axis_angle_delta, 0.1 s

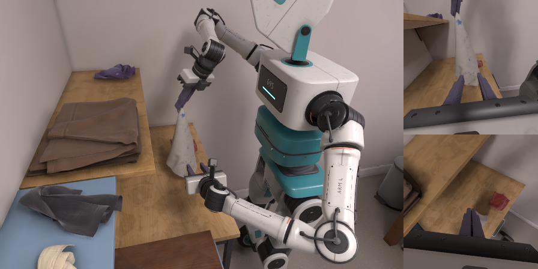R 441 -140 1112, 41 -27 -87, -82 -53 -22, 2. L 406 30 937, 6 -94 -34, -100 -6 0, 40. Base. Camera 546 756 1575, -18 -81 -55, -98 20 3

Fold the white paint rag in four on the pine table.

right position: 0.0 0.1 0.0; rotation: 0.00 0.00 1.00 5.5; gripper: 0.5
left position: 0.0 0.0 -0.2; rotation: -0.20 0.38 0.90 0.5
base: 0.0 0.0 0.0
